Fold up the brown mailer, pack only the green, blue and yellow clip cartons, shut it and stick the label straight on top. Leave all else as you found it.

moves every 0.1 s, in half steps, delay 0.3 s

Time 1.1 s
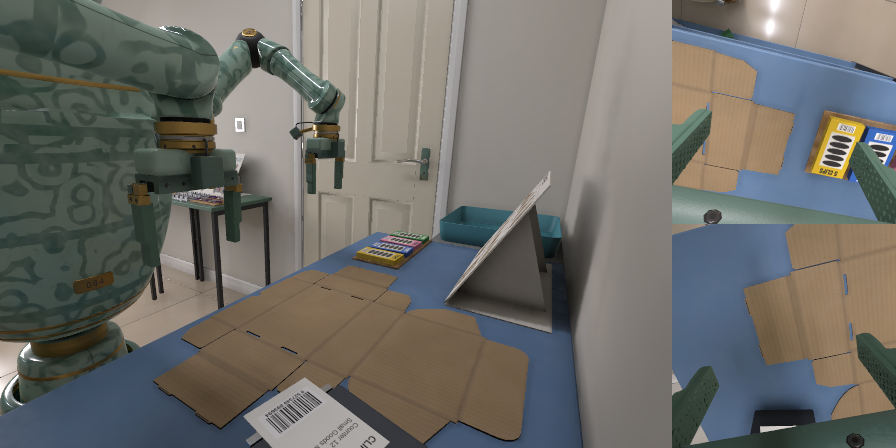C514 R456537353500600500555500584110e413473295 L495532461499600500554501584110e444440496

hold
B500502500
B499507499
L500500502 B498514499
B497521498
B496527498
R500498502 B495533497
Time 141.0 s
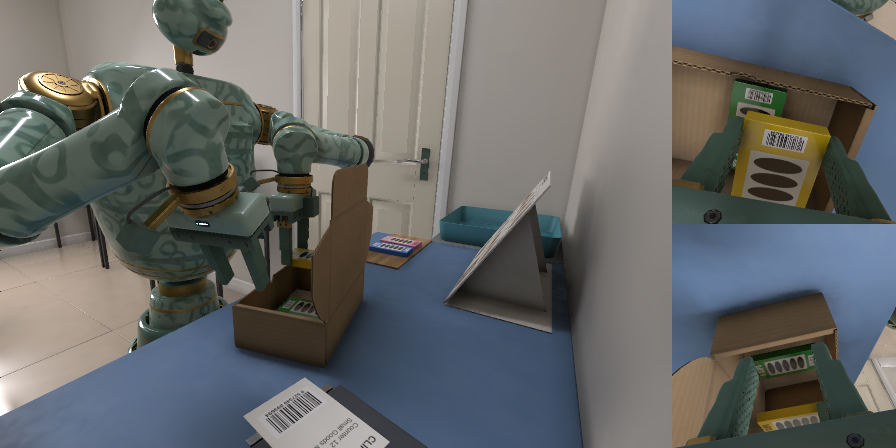C514 R471547351514591539406500534044e397524336 L481558401500600501533499594061e514509466

L501550502
L501528504
L501512502
hold
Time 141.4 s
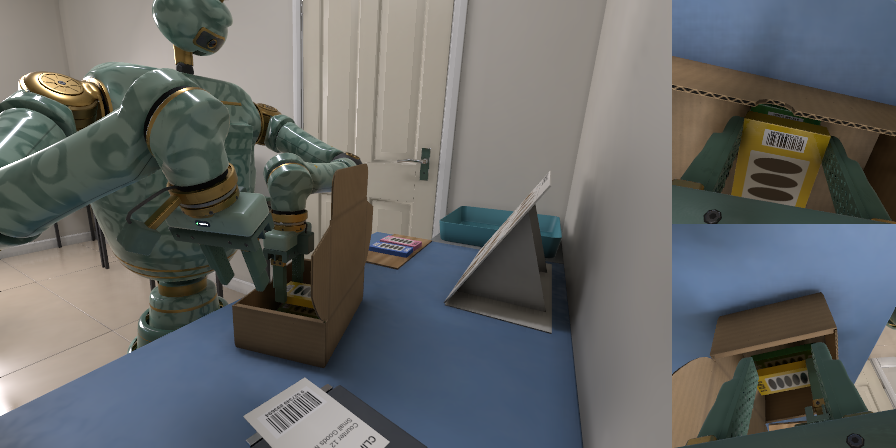C514 R471547351514591539406500534044e397524336 L480573396500600500533500594061e508519463

hold
L501502502500500500513
hold
hold
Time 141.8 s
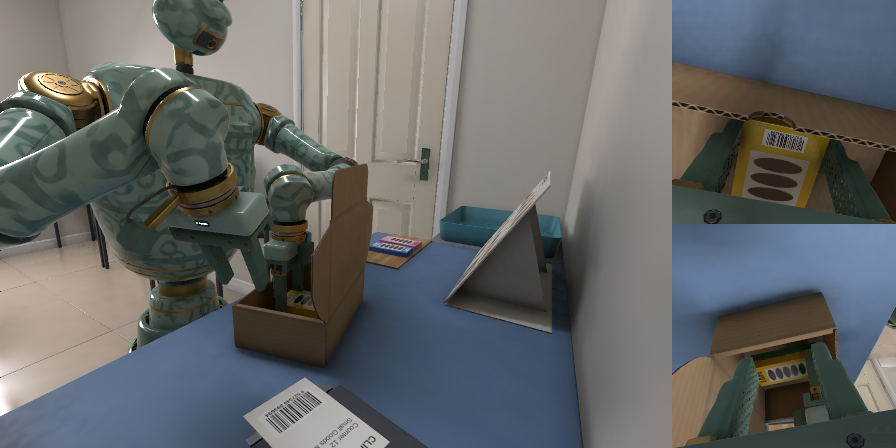C514 R471547351514591539406500534044e397524336 L480577396500600500533500594061e508522464

L500498500
L500474500
L501430502e517462495
L506402513e528442502
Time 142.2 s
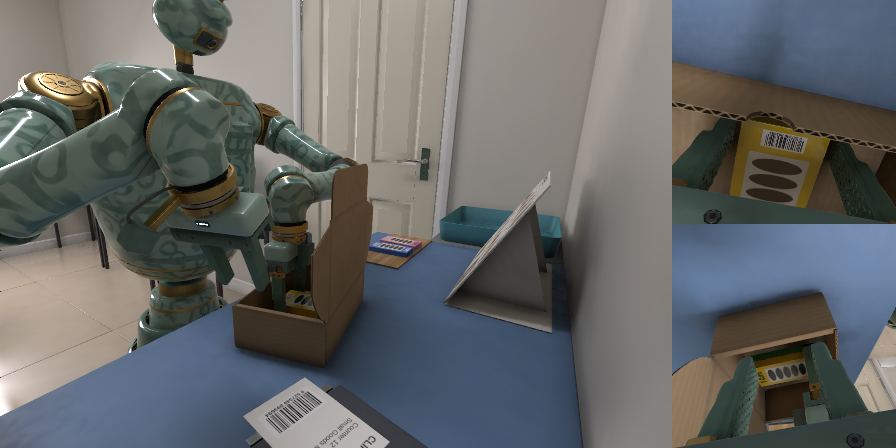C514 R471547351514591539406500534044e397524336 L480577396500600500533500594074e508522464

L513400529
L525428555
L540460582
L548484600e543492598
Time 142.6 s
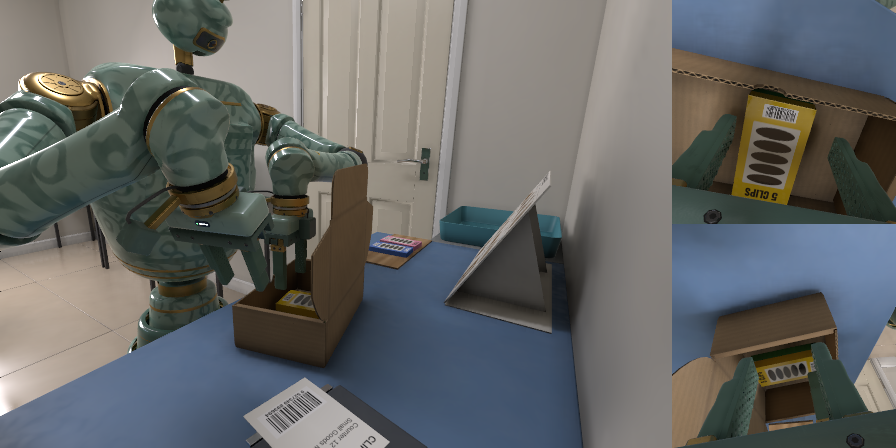C514 R471547351514591539406500534044e397524336 L481563398500600499533501594074e511515463

L551492604e535500606
L551494604e528498611
L555496602e520494613
L560498599503502501500e512494613
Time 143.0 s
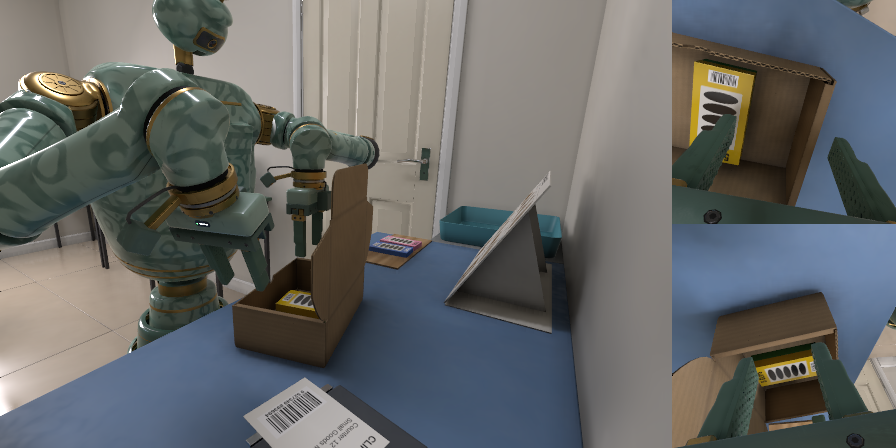C514 R471547351514591539406500534044e397524336 L489555415500600499533501594074e520507478

L567500594503506501500e501498613
L575502588502510499500e493500607
L580504584502512499500e485502601
L582506581502512499500
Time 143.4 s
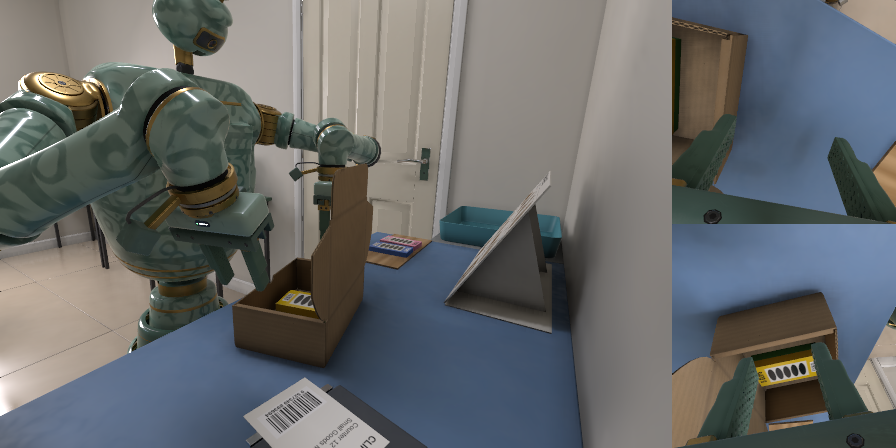C514 R471547351514591539406500534044e397524336 L501555435500600499534501594074e524507501

L584508581502512499500
L583508577502512499500
L584506576502512499500
L579510580499510498497
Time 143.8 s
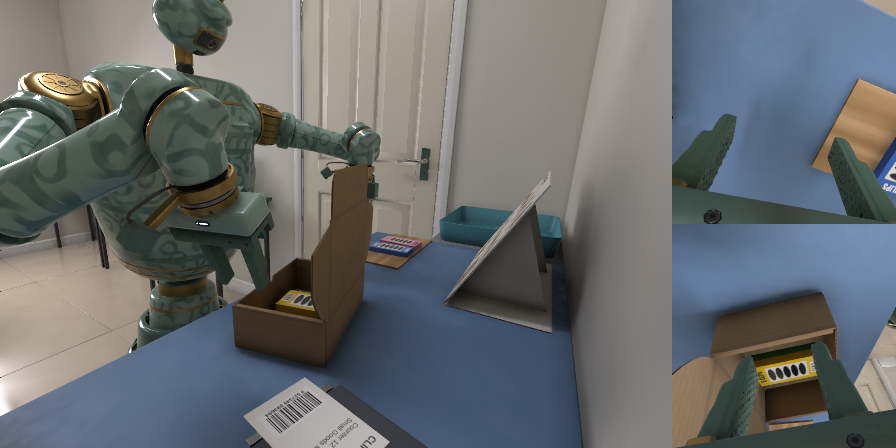C514 R471547351514591539406500534044e397524336 L518556452499600500542501591074e522507523

L570522585499508498500
L558536587501506497500
L544550587
L530560577
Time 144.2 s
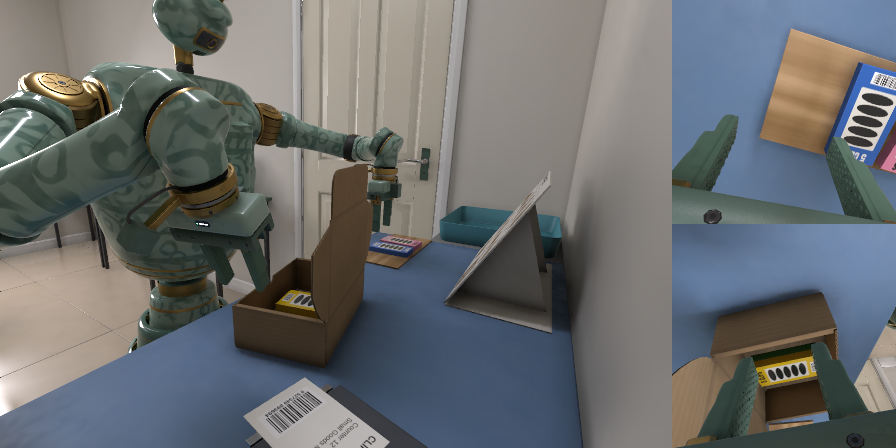C514 R471547351514591539406500534044e397524336 L535558468499600499549501587071e517505537

L521564561
L512550538
L506524519
L501504504
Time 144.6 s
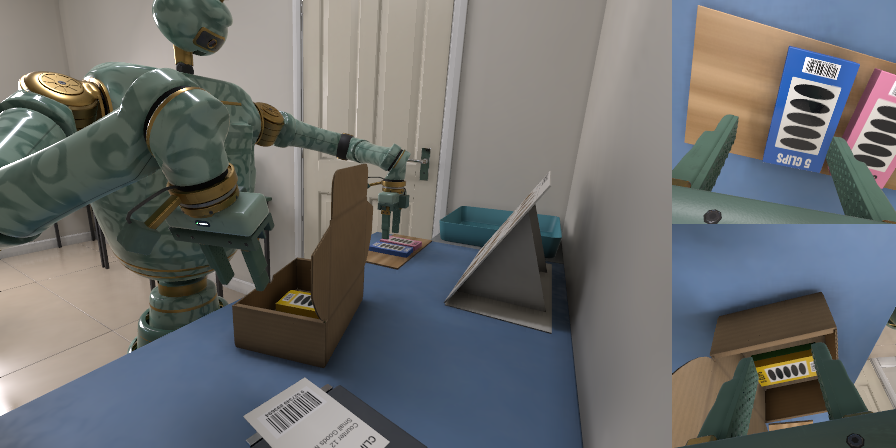C514 R471547351514591539406500534044e397524336 L544569485500600500551500586071e510504548

hold
hold
L498506501
L498514501
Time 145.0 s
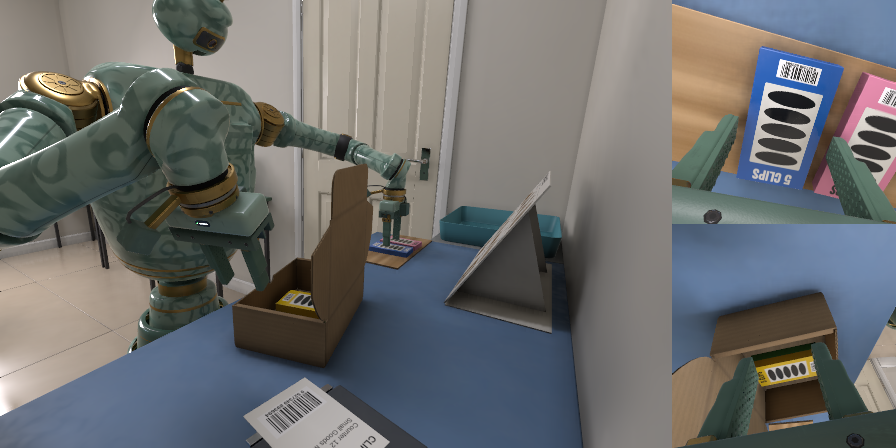C514 R471547351514591539406500534044e397524336 L545574488500600500551500586071e509505550

L497526499
L499532498
L500522500
hold
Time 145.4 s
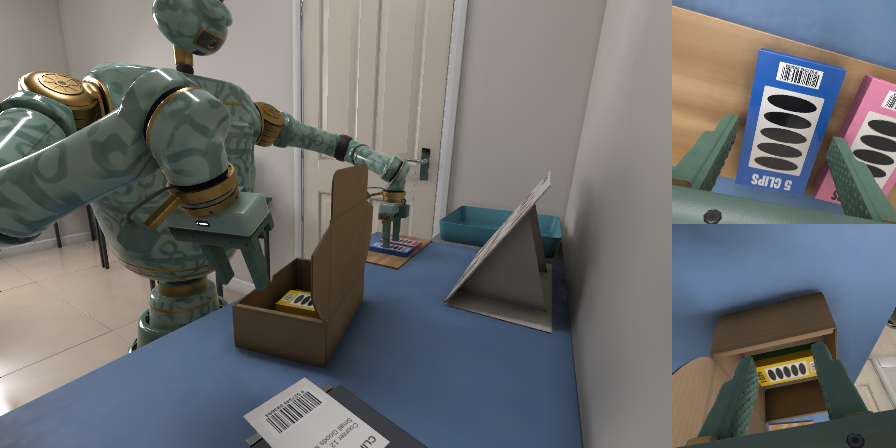C514 R471547351514591539406500534044e397524336 L545576488500600500551500586071e509505550

hold
L498498501500500500479
hold
hold
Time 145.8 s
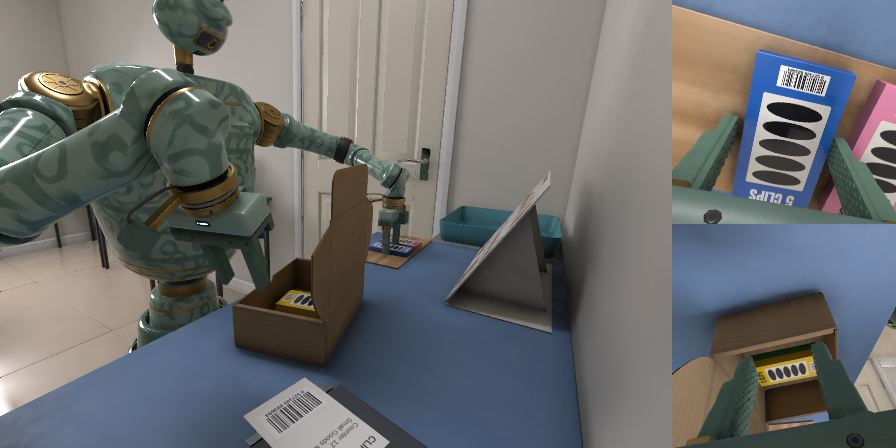C514 R471547351514591539406500534044e397524336 L545580488500600500551500586071e509507549

hold
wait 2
L497458490
L490422474
L479418446
